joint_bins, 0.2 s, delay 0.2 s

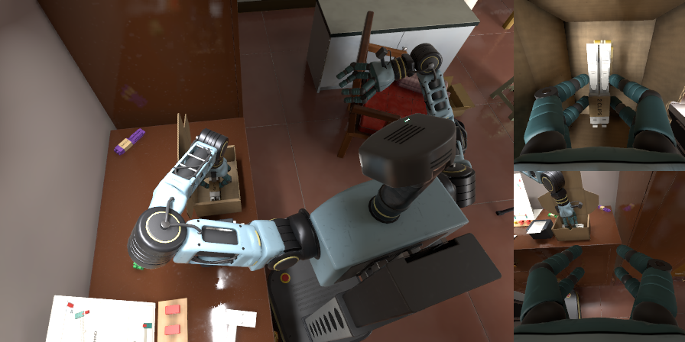R joints 47 42 -9 117 -77 83 -107, 443 -111 262, 22 89 -41, 97 -25 -2, 46, tips 19 -31 131, 19 31 131, -19 31 131, -19 -31 131. L joints -7 121 6 129 106 -68 119, 383 329 54, 10 7 -99, -20 -97 -9, 25, tips 19 20 130, 19 -21 131, -19 -21 131, -19 21 131. Torso joints 614. Base. Camera -120 355 944, 48 -16 -86, -32 -95 0

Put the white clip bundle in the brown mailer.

128 128 128 128 128 128 128 107 128 128 128 128 128 128 128 128 128 128 128 128 128 128 128 128 128 128 128 25 128 128 128 128 128 128 128 128 128 128 128 128 128 128 128 128
